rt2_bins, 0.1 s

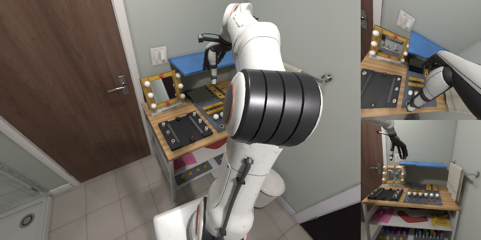R 624 -248 405, -1 0 -100, 97 -24 -1, 136, tips 21 -16 175, 30 149 177, 6 149 178, -18 150 173, -40 147 146. Base. Head -20 45. Camera 18 127 769, 67 -24 -71, -34 -94 0

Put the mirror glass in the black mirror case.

0 128 130 128 128 128 128 0 128 128 128 128 128 128 128 128 128 128 128 128 128 128 128 129 125 128 128 128
